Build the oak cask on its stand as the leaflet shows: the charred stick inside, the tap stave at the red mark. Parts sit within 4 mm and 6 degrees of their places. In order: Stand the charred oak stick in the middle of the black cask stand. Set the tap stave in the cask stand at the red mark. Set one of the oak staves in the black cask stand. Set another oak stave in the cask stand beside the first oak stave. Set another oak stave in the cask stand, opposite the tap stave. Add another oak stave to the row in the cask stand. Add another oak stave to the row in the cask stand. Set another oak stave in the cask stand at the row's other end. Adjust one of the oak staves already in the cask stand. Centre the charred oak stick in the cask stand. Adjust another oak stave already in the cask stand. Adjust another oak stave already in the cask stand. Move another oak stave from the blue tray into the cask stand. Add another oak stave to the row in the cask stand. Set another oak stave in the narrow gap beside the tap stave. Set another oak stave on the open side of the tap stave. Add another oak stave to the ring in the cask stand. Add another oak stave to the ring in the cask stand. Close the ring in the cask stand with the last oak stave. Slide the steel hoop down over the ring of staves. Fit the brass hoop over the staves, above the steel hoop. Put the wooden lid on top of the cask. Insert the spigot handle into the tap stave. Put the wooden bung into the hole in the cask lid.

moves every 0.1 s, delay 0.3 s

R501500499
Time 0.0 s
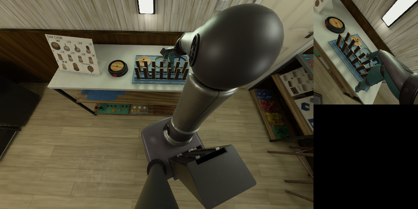C564 R523619381500600500465500594096t515488623i521606624m504606625r487607622l472604602e528522282

hold
Ri501500500r500489501l500498501
Ri502500500m501500500r500458494l502476507
Rm502500500r502436467l506446496
Rm502500500r503447447l507438468
Ri501500500r502475452l504460454
R500499500
Rl501500485
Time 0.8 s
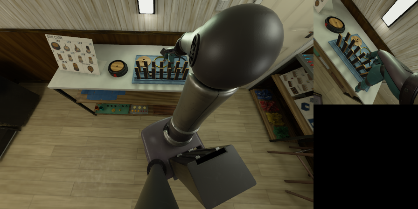C564 R523620381500600500465500594096t515488623i523605624m505606625r488565615l474579609e528522282

Rr500500498l501500497
Rl501500498 B503499495
B511498483
Rr500500499l500500498 B522495467
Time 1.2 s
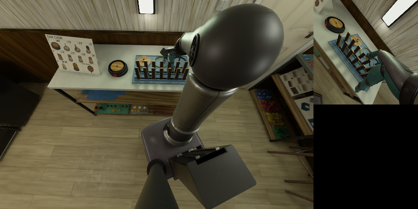C564 R523619381500600500465500594096t515488623i524605624m506606625r490540567l478539563e528522282

Rl500500498 B532492452
B540490440
B544488433
B545487431
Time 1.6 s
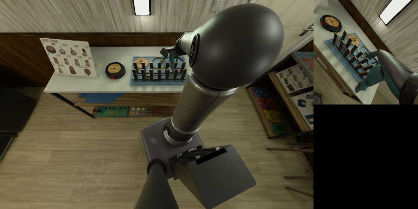C564 R523619382500600500465500594096t515488623i524605624m506606625r490540566l479539562e528522283

B543488433
B539490440
B532492451
R501499497 B522494465
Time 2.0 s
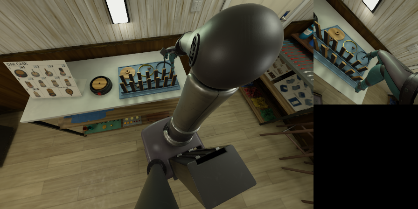C564 R523619381500600500465500594096t515488623i524605624m506606625r490540566l478539560e528522281

B511497482
hold
hold
hold
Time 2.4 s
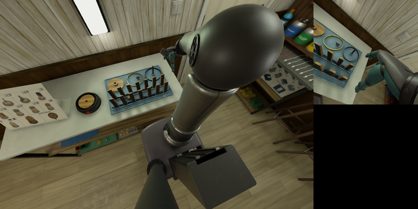C564 R523620381500600500465500594096t515488623i524605624m506606625r490540566l478539560e528522280

hold
hold
hold
hold
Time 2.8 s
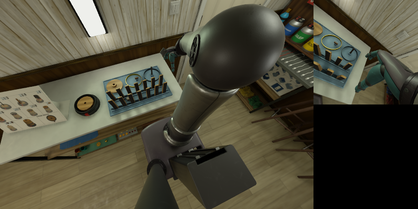C564 R523619381500600500465500594096t515488623i524605624m506606625r490540566l478539560e528522282

R501499499
R501495499e500495500
R501488499e500488500
R500479500e500480500
R500472500e500475498
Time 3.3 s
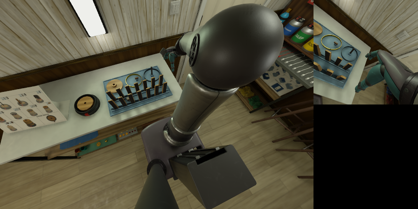C564 R523619381500600500465500594096t515488623i524605624m506606625r490540566l478539560e528522282

R500467499e500473497
R501468499e500473498
R501470499e500473498
R501473499e500474500
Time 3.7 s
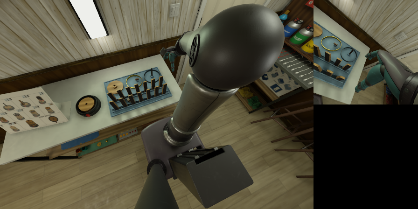C564 R523619381500600500465500594096t515488623i524605624m506606625r490540566l478539560e528522281

R501474499e500474501
R500474499e500473500
R500474499e500473501
R500474499e500473501
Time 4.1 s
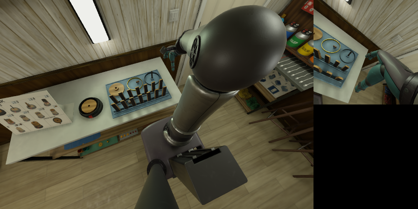C564 R523618381500600500465500594096t515488623i524605624m506606625r490540566l478539560e528522280

R501478500e500473503
R501485500e500479504
hold
hold
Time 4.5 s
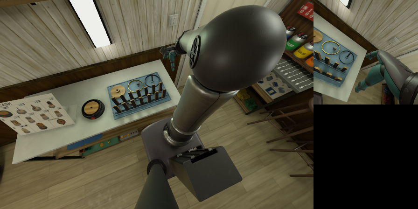C564 R523618381500600500465500594096t515488623i524605624m506606625r490540566l478539560e528522281

hold
hold
R498505504500497500500t500511501i500485501m500488500
R494513509500494500500
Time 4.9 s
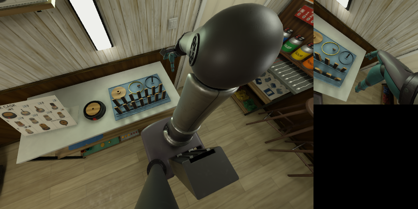C564 R523620381500600500465500594096t515488623i524605624m506606625r490540566l478539560e528522282

R487524517500490500500t500513501i500487500m500488500
R482533524500486500500t500512500i500490500m500488500
R478540530500483500500t500513500i500488500m500488500
R476546534500480500500t500512500i500488500m500488500
R475548536501479501500t500512500i500489500m500488500
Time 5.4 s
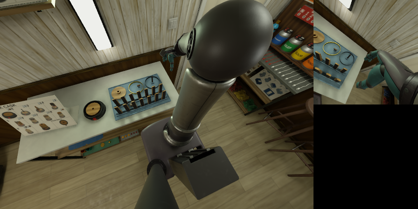C564 R521623384500600500460500592079t515499624i524590625m506595625r490540566l478539560e527523288

R474549536501479501500t500511500i500488500m500488500
R474548535501479501500t500510500i500495500m500488500
R473548535501479501500t500508500i500495500m500495500
R473548535501479501500t500503500m500496500e500544559
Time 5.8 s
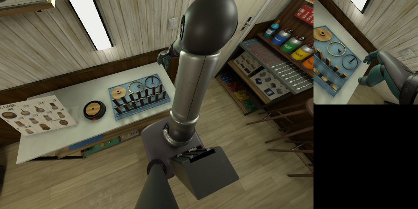C564 R513638395501600499441501581050t515513624i524577625m506580625r490540566l478539560e528529309

R474549536501479500500t500503500
R475548534501480500500t500506499i500496499m500495499l501500499
R477547531501482500500t500501500i500499500m500499500
R482543523501486500500
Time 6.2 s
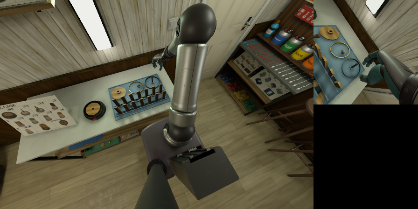C564 R504655407500600499423500564031t515523624i524569626m506570626r490540566l478539560e529541330

R488538515500490501500t500498500
R494530507
R498522503
R500512500
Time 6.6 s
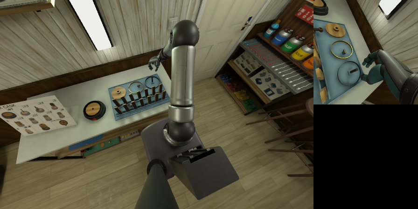C564 R496671418501600500411501545027t515526624i524568625m506568625r490540566l479539559e528558345

R500505499501500500500
hold
hold
hold
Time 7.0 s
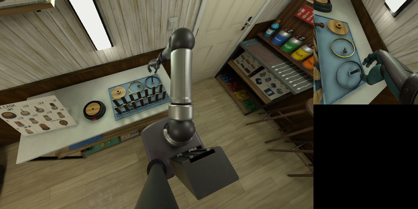C564 R494680420500600499409500541028t515525624i524568626m506568625r490540566l479539559e528565351

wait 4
R501498498
hold
hold
hold
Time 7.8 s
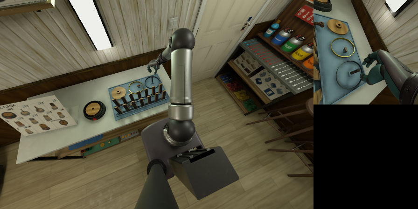C564 R494680420500600500409500541028t515525624i524568626m506568625r490540566l479539559e528565351

hold
R499508501
R497518503
R494531506
R493539507
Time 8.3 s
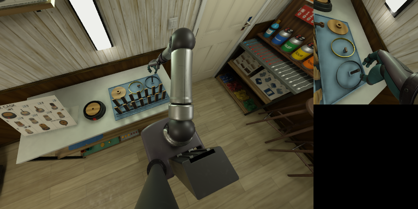C564 R494680420500600500409500541028t515525624i524568626m506568625r490540566l479539559e529565351

R495541505e495534516
R497540502e497533514
R499538500
R500536499
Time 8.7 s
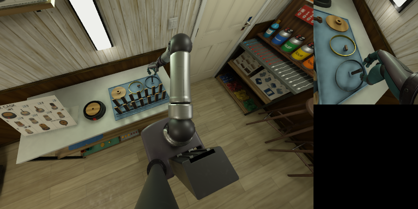C564 R492690422500600500409500541028t515525624i524568626m506568625r490540566l479539559e528572354

R501530499
R501523499
R500513499
hold
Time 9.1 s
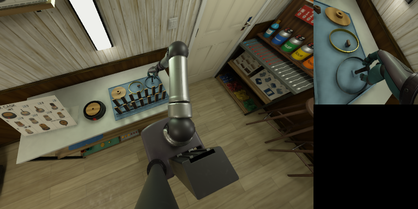C564 R492704423500600500409500541028t515525624i524568626m506568625r490540566l479539559e528583358

hold
Rt500504500i500494500m500495500
R501499499
Ri500494500m500495500
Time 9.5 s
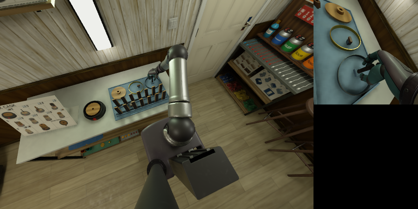C564 R492708423500600500409500541028t515525624i524568626m506568625r490540566l479539559e529588360

Rt500504501i500494500m500495500
Ri500494500m500495500
Rt500504500i500494500m500495500
Rt500506500i500494500m500494500
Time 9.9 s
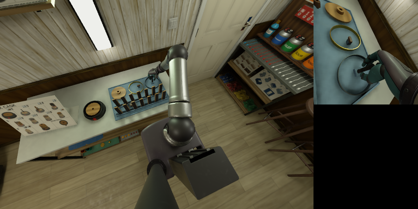C564 R492708423500600500409500541019t515529624i524562626m506563625r490540566l479539559e529588360

Rt500506500i500494500m500495500
Rt500502499i500497499m500499499
Rt500506498i499497498m500497498
Rt501511496i498496498m500495497r500500497l500500498
